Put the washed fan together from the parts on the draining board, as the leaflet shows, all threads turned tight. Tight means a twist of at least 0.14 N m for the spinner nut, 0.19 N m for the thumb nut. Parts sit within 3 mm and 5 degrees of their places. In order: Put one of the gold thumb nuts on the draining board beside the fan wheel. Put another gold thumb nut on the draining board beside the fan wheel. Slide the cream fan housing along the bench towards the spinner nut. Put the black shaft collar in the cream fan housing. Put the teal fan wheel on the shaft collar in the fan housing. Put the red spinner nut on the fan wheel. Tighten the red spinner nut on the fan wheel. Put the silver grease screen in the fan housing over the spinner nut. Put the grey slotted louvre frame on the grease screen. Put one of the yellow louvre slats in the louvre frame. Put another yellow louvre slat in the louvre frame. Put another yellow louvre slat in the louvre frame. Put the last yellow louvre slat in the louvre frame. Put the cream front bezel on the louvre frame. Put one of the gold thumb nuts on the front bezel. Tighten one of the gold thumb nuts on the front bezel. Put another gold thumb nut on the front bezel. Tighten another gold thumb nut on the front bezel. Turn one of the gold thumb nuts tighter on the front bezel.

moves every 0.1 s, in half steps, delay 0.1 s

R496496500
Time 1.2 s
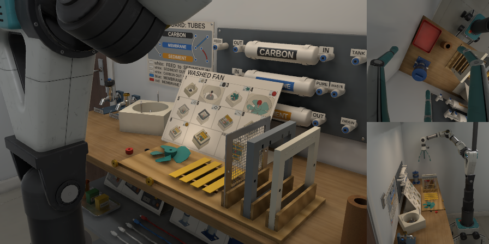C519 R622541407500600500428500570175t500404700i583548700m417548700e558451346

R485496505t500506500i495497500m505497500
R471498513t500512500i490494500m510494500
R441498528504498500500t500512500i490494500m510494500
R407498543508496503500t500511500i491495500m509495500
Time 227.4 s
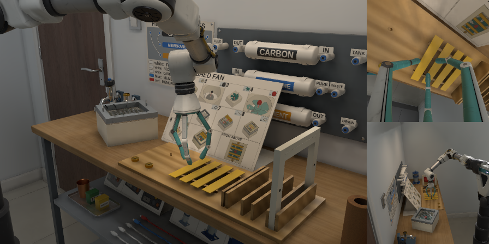C519 R506615501509599491572487432048t500469699i526515699m474515700e483495433

R498526498
R498528498
R496526500
R496520500
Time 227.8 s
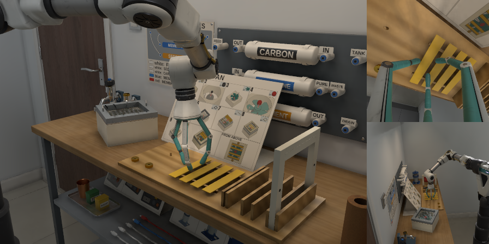C519 R507620500509599491572487432048t500469699i526515699m474515700e483498434

R498514500
R498506498500500500500
hold
hold
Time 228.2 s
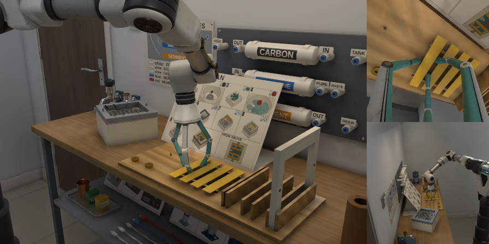C519 R507622500509599491572488432048t500470699i526515699m474515700e484500434

Rt500502500i498499500m503498500
R496500498500500500500t500508500i493496500m508495500
Rt500511500i490494500m511494500
Rt500501500i490494500m506496500
R498500498t500503499i497497499m504496498
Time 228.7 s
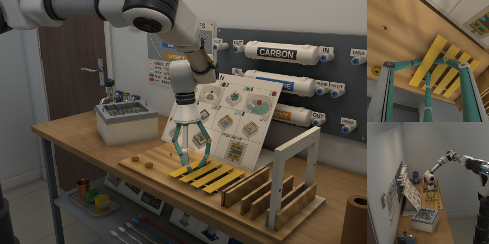C519 R507622500509599492572488432037t500474700i521513700m480513700e484500434

Rt500511497i489492495m512491495
Rt500519494i481487491m522486490
Rt500521494i477486491m524486490
Rt500515496i484490494m517490494
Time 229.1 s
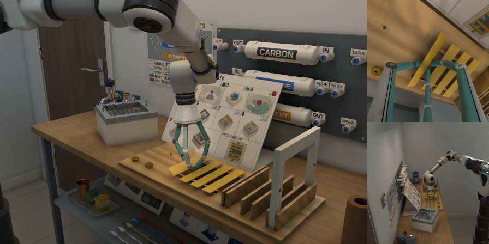C519 R507623500509599492572488432008t500485696i508505695m494504695e484500434

Ri486493495m514492495
Rt500512497i485492494m515492494
Rt500513496i483491493m516491493
hold
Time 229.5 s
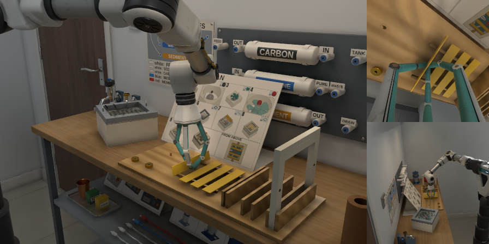C519 R507623500509599492572488432000t500491696i505502695m497502695e484500434

Rt500513496
Rt500512496i485492493m515491493
Rt500511497i487493495m513492495
Rt500508498i489494496m511494496
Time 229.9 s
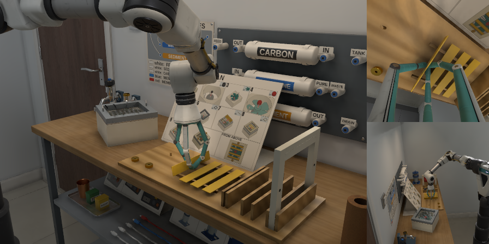C519 R507623500509599492572488432000t500491696i505502696m497502695e484500434

Rt500504499i494497498m506497498
Rt500500499i500500499m500500499
R498494502t500500499i500500499
R497484506
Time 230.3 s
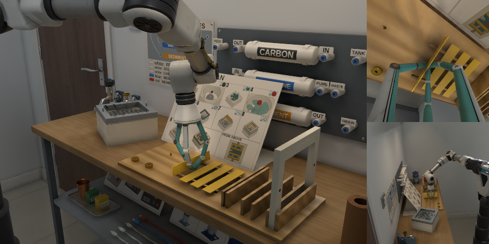C519 R507623500509599492572488432002t500490697i506504696m496503696e484500434

R497474508t500501500
R495468510
R495472508
R497482506
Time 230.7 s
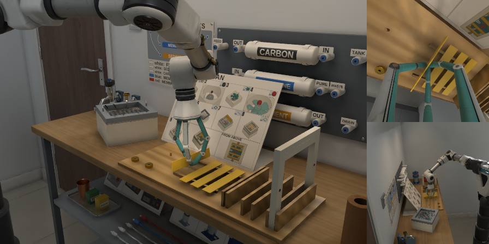C519 R507619502509599492572488432003t500489697i507504696m496503696e484499434

hold
Rt500502499
Rt500494503i502501504m492504504
hold
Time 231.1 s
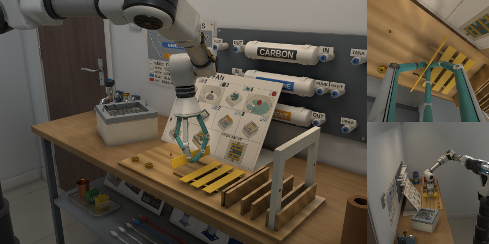C519 R507618502509599492572488432003t500489697i507504696m496503696e484498434

Ri501500502
Rt500498500i496498500
Ri495497500
hold
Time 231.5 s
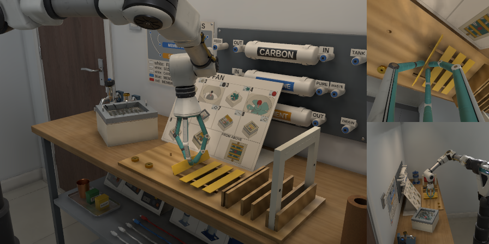C519 R507618502509599492572488432013t500483699i506504699m488507700e484498434

Rt500501500i499500500m502499500
Rt500507498i494497496m508495497
Rt500502500i498499500m502499500
Rt500503501m503498501
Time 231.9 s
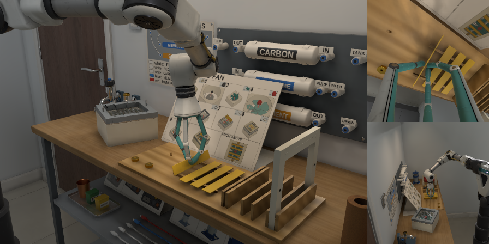C519 R507618502509599492572488432004t500487698i502501698m492505698e484498434

Rt500497501i503502501
Rm504498500
Rm506497499
Rt500507499i493496498m506496497
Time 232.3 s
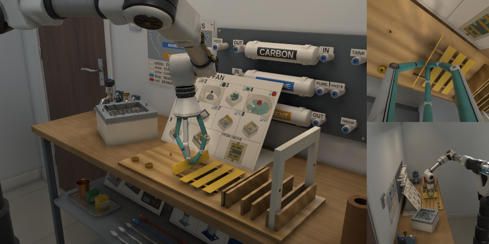C519 R507618502509599492572488432007t500484699i505503699m494504700e484498434

Rt500502500i498499500m502499500
Rt500504500i497499500m503499500
Rt500502499i496499498m505498498
Rt500508497i488494495m513494494
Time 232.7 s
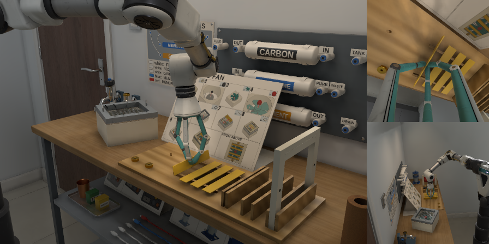C519 R507618502509599492572488432003t500488699i505502700m495502700e484498434

Rt500513495i482491491m518490491
Ri482491492m518490492
Rm518491492
hold
